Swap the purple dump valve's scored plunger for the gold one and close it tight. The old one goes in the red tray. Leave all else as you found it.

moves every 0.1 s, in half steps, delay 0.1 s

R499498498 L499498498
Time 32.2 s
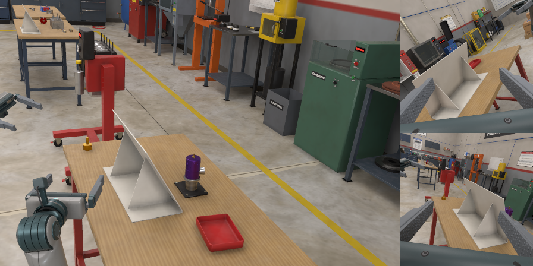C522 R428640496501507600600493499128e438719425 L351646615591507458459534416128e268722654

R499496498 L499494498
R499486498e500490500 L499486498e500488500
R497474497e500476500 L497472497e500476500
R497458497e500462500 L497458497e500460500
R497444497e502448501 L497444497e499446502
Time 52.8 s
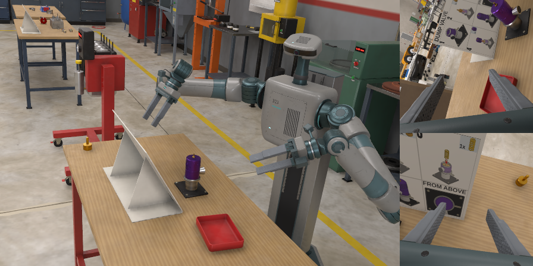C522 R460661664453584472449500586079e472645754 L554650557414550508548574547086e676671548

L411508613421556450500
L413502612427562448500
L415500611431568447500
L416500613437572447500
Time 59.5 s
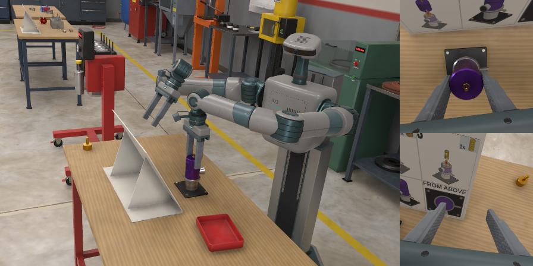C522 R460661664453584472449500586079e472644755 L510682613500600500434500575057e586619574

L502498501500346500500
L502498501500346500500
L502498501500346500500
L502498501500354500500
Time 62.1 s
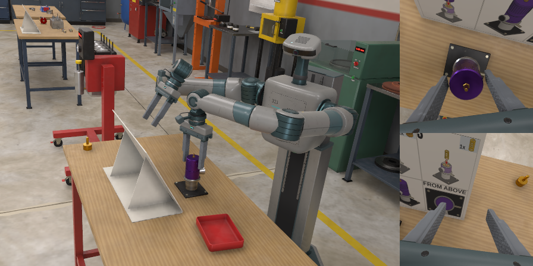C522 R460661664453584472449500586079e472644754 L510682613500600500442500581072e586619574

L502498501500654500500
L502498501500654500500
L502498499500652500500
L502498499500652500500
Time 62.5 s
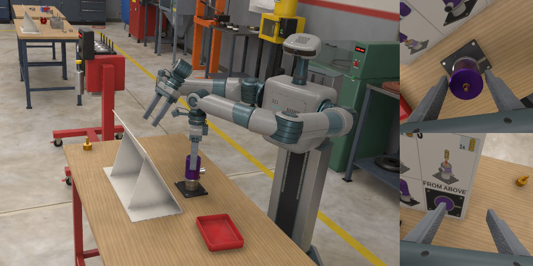C522 R460661664453584472449500586079e472644754 L510682613500600500521500598072e585622574

L504498499500652500500
L504498501500654500500
L504498501500654500500
L502498501500654500500
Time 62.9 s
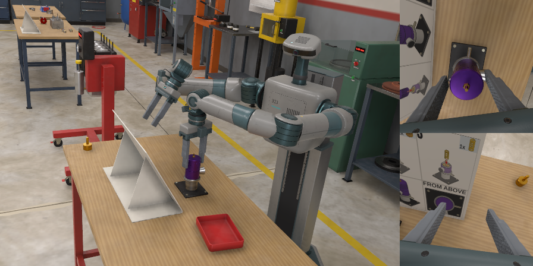C522 R460661664453584472449500586079e472644754 L510682613500600500587500550072e585623574

L502498499500652500500
L502498499500652500500
L504498499500652500500
L504498501500654500500
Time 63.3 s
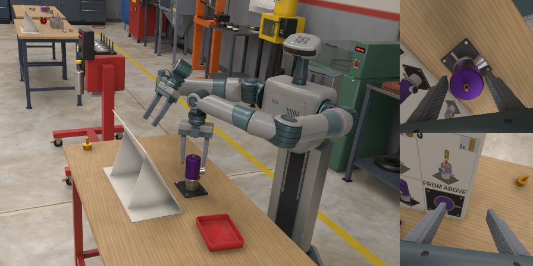C522 R460661664453584472449500586079e472644754 L510682613500600500595500469072e585625574

L504498501500628500500
L502498501500584500500
hold
hold
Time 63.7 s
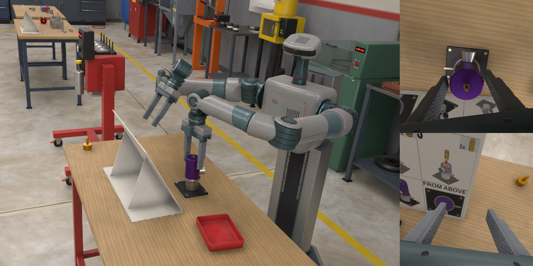C522 R460661664453584472449500586079e472644754 L510682613500600500557500418072e585626574

L504498499500504500460
L504498499500500500460
L502498501500500500460
L502498501500500500490
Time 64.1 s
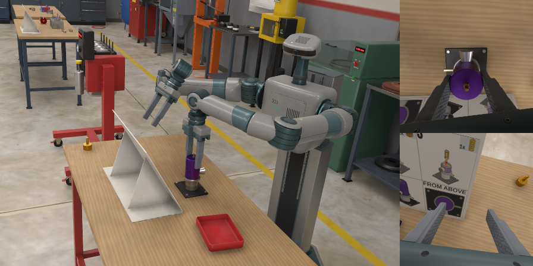C522 R460661664453584472449500586079e472644754 L510682613500600500554500416057e585626574

L502498501500476500490
L502498501500430500490
L502498501500388500500
L502498501500360500500
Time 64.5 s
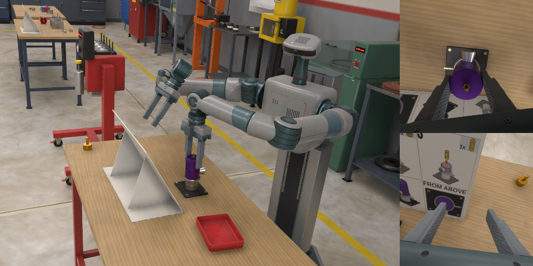C522 R460661664453584472449500586079e472644754 L510682613500600500575500434057e585625574

L502498501500352500500
L502498501500348500500
L502498501500348500500
L502498501500346500500
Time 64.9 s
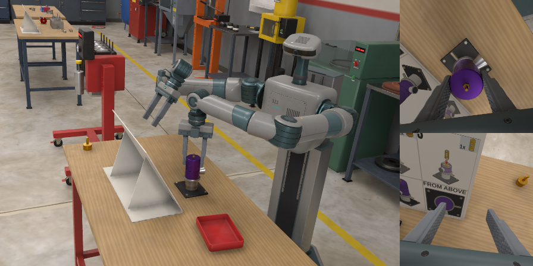C522 R460661664453584472449500586079e472644754 L510682613500600500600500510057e585624574

L502498501500346500500
L502498501500346500500
L502498501500346500500
L502498501500348500500
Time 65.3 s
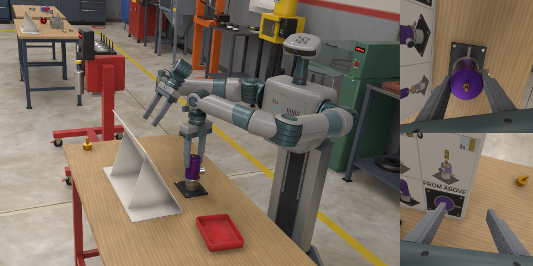C522 R460661664453584472449500586079e472644754 L510682613500600500559500581057e585623574

L502498501500348500500
L502498501500348500500
L502498501500346500500e499482504
L502498501500346500500
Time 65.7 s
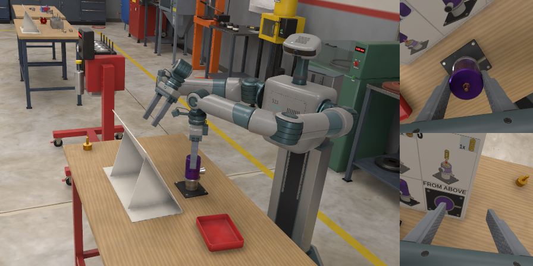C522 R460661664453584472449500586079e472644754 L510682613500600500480500598057e586621574

L502498501500346500500
L502498501500346500500
L502498501500346500500
L502498501500348500500
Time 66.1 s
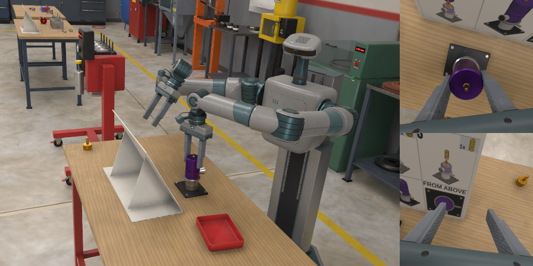C522 R460661664453584472449500586079e472644754 L510682613500600500414500550057e586618575

L502498501500348500500
L502498501500348500500
L502498501500372500500
L502498501500416500500
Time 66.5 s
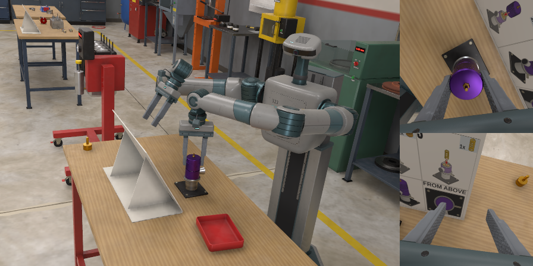C522 R460661664453584472449500586079e472644754 L510682613500600500404500472057e586615575

hold
hold
L502498501500496500500
hold
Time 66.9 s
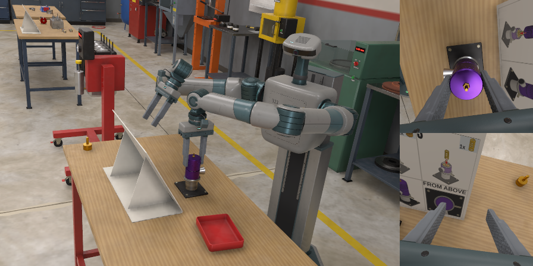C522 R460661664453584472449500586079e472644754 L510682613500600500411500455057e586614575

hold
L502498501500500500515
hold
hold
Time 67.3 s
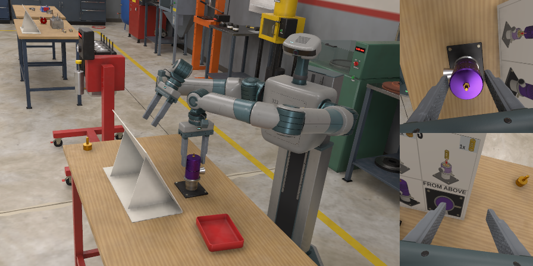C522 R460661664453584472449500586079e472644754 L510682613500600500411500455072e586614575

hold
L504498499500508500500
L504498499500548500500
L504498499500592500500
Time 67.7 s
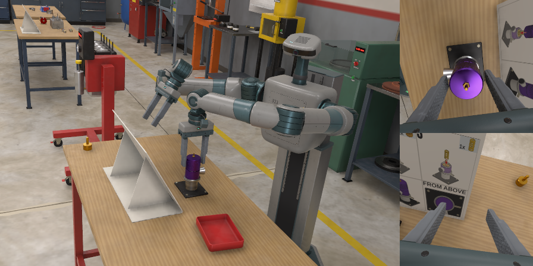C522 R460661664453584472449500586079e472644754 L510682613500600500408500460072e586614575

L502498499500628500500
L502498499500646500500
L504498499500652500500
L504498501500652500500
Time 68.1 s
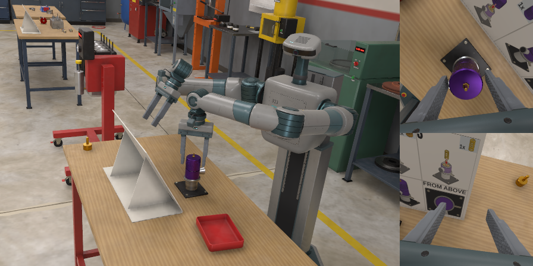C522 R460661664453584472449500586079e472644754 L510682613500600500405500532072e586617575

L504498501501652502500
L504498501500652500500
L502500499500654500500
L502498499500654500500
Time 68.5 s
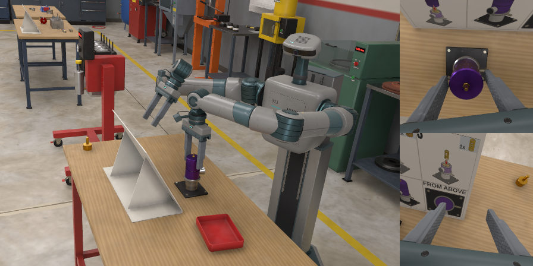C522 R460661664453584472449500586079e472644754 L510682613500600500460500591072e586620574

L502498499500654500500
L504498501500652500500
L502498501500652500500
L502498501500652500500
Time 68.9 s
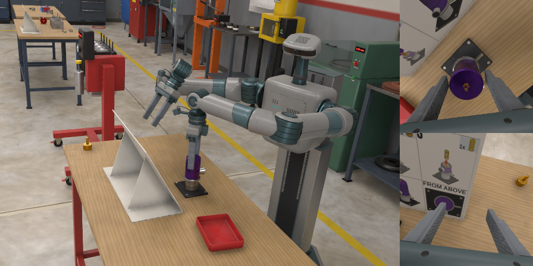C522 R460661664453584472449500586079e472644754 L510682613500600500541500591072e585622574

L502498499500654500500
L504498499500654500500
L504498499500654500500
L504498501500652500500
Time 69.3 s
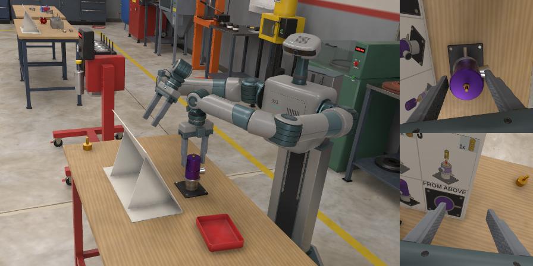C522 R460661664453584472449500586079e472644754 L510682613500600500595500530072e585624574

L502498501500652500500
L502498501500652500500
L502498499500654500500
L504498499500646500500
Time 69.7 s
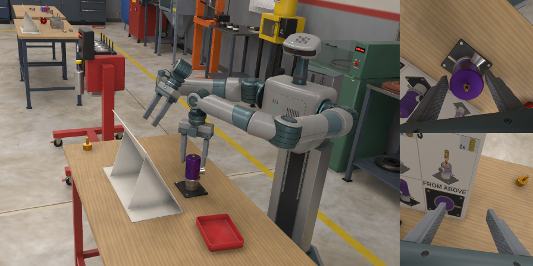C522 R460661664453584472449500586079e472644754 L510682613500600500586500450072e585625574

L504498499500608500500
hold
hold
L502498501500506500460
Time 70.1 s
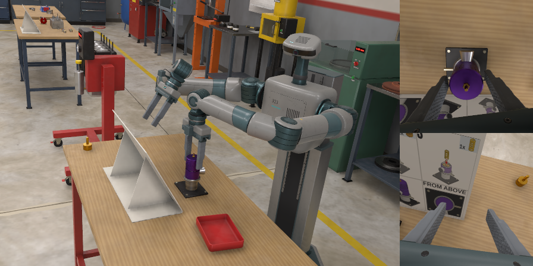C522 R460661664453584472449500586079e472644754 L510682613500600500555500416072e585626574

L502498501500502500460
L502498501500500500460
L502498501500500500490
L502498501500492500490
L502498501500454500490
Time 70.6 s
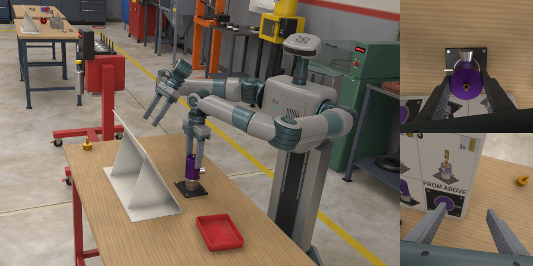C522 R460661664453584472449500586079e472644754 L510682613500600500554500416057e585626574

L502498501500408500500
L502498501500372500500
L502498501500354500500
L502498501500350500500
